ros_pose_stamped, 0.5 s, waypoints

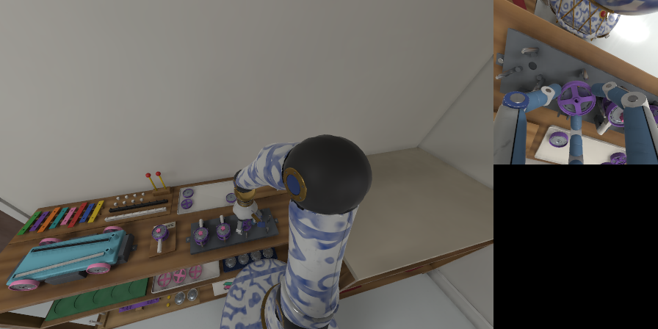R 363 61 859, -1 1 -100, 9 100 1, 50, tips 0 -32 147, 29 17 147, -29 17 146. Base. Camera 22 132 1486, 73 -17 -66, -22 -98 0
pose: {position: {x: 0.3633, y: 0.0608, z: 0.8593}, orientation: {x: -0.047, y: -0.999, z: -0.003, w: 0.004}}
gripper: {position: 0.0499}
thumb: {thumb_x: 0.0000, thumb_y: -0.0316, thumb_z: 0.1468}
index: {index_x: 0.0290, index_y: 0.0170, index_z: 0.1468}
middle: {middle_x: -0.0288, middle_y: 0.0173, middle_z: 0.1462}
base: {forward: 0.0000, left: 0.0000, turn_left: 0.000}

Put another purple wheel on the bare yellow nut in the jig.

pose: {position: {x: 0.3634, y: 0.0611, z: 0.8258}, orientation: {x: -0.047, y: -0.999, z: -0.002, w: 0.004}}
gripper: {position: 0.0350}
thumb: {thumb_x: 0.0000, thumb_y: -0.0232, thumb_z: 0.1442}
index: {index_x: 0.0181, index_y: 0.0104, index_z: 0.1432}
middle: {middle_x: -0.0184, middle_y: 0.0119, middle_z: 0.1426}
base: {forward: 0.0001, left: 0.0001, turn_left: 0.000}
